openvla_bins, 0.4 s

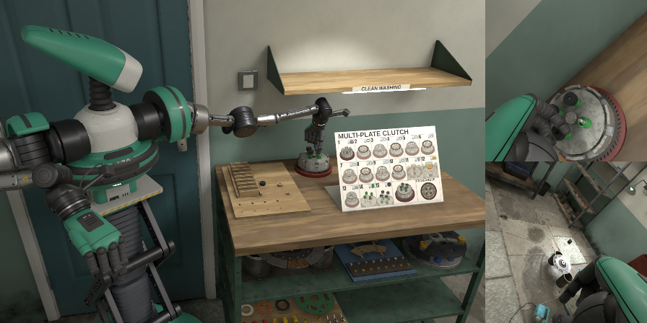R -251 219 740, 10 93 36, 80 14 -58, 5, tips 15 32 125, 16 61 126, 7 43 74, -10 40 66, -21 39 59. L 326 -53 1632, 1 97 25, 10 25 -96, 25, tips 14 -18 124, 16 -72 125, 7 -44 74, -10 -40 66, -22 -39 60. Base. Camera 801, 0 -90 -44

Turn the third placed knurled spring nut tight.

128 128 128 128 128 128 13 128 128 128 128 128 128 128 128 128 128 128 128 128 128 128 102 130 126 128 128 128 70 128 128 128 128 126 128 128 128 128 128 128 128 128 128 128 128 128 128
